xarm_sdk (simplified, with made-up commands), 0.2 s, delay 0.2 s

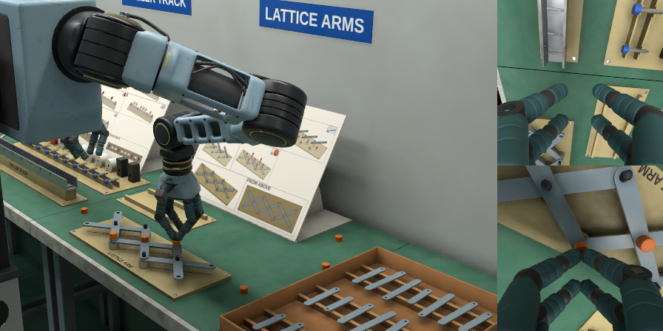R 313 -64 60, 6 4 -100, -49 87 1, 0, tips 19 -6 132, 19 9 132, -19 7 132, -19 -6 132. L 327 335 131, 2 -14 -99, 100 9 1, 23, tips 19 20 131, 19 -20 131, -19 -20 132, -19 20 131. Base. Camera -491 -1167 662, 63 70 -32, 74 -67 1
right.set_servo_cartesian([312.5, -64.4, 59.7, 179.4, 4.0, -150.6])
right.set_gripper_position(0)
right.move_thumb(18.8, -5.8, 131.6)
right.move_index(18.6, 8.8, 131.8)
right.move_middle(-18.6, 6.8, 131.9)
right.move_ring(-18.6, -6.4, 132.1)
left.set_servo_cartesian([327.0, 335.2, 131.0, 179.7, 8.0, 95.0])
left.set_gripper_position(178)
left.move_thumb(18.7, 19.8, 131.2)
left.move_index(18.6, -19.8, 131.3)
left.move_middle(-18.6, -20.5, 131.7)
left.move_ring(-18.6, 20.1, 131.3)
base.move(0.0, 0.0, 0.0)

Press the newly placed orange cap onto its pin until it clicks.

right.set_servo_cartesian([312.0, -65.2, 51.5, 179.4, 4.0, -150.6])
right.set_gripper_position(4)
right.move_thumb(18.8, 3.2, 126.6)
right.move_index(18.6, -4.1, 124.8)
right.move_middle(-18.6, -8.2, 123.9)
right.move_ring(-18.6, 9.6, 124.1)
left.set_servo_cartesian([327.7, 335.3, 130.7, 179.7, 8.1, 95.0])
left.set_gripper_position(177)
left.move_thumb(18.7, 19.5, 131.4)
left.move_index(18.6, -20.5, 131.4)
left.move_middle(-18.6, -21.0, 131.5)
left.move_ring(-18.6, 20.6, 131.2)
base.move(-0.1, 0.0, 0.0)
